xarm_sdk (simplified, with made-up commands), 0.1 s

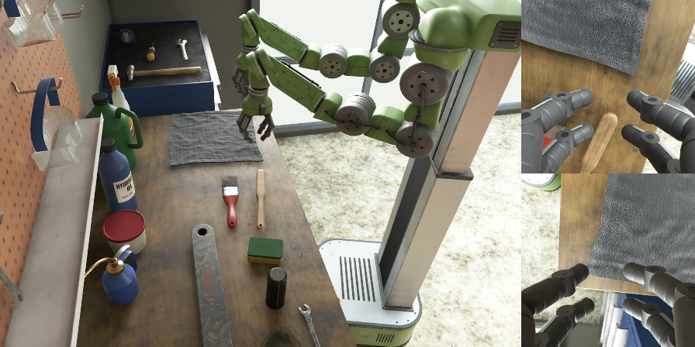R 568 -249 134, 5 1 -100, 89 44 5, 30, tips 18 -25 147, 18 22 147, -18 22 147, -18 -22 147. L 513 41 136, 5 2 -100, -90 -43 -5, 30, tips 18 24 147, 18 -21 147, -18 -21 147, -18 21 147. Camera 424 1161 952, 4 -75 -66, -100 -8 3
right.set_servo_cartesian([567.5, -248.7, 134.5, 177.1, 0.6, 116.4])
right.set_gripper_position(204)
right.move_thumb(18.4, -24.7, 146.6)
right.move_index(18.4, 21.7, 146.6)
right.move_middle(-18.4, 21.7, 146.6)
right.move_ring(-18.4, -21.7, 146.6)
left.set_servo_cartesian([513.3, 41.1, 136.3, -177.0, -0.4, -64.6])
left.set_gripper_position(199)
left.move_thumb(18.4, 24.2, 146.9)
left.move_index(18.4, -21.4, 146.7)
left.move_middle(-18.4, -21.4, 146.7)
left.move_ring(-18.4, 21.4, 146.7)

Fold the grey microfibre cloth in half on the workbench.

right.set_servo_cartesian([561.4, -261.5, 115.6, 176.5, 0.2, 107.4])
right.set_gripper_position(110)
right.move_thumb(18.4, -23.6, 146.6)
right.move_index(18.4, 20.7, 146.6)
right.move_middle(-18.4, 20.7, 146.6)
right.move_ring(-18.4, -20.7, 146.6)
left.set_servo_cartesian([506.6, 3.9, 118.7, -176.5, 0.0, -73.6])
left.set_gripper_position(85)
left.move_thumb(18.4, 20.2, 145.9)
left.move_index(18.4, -18.4, 145.7)
left.move_middle(-18.4, -18.4, 145.7)
left.move_ring(-18.4, 18.4, 145.7)
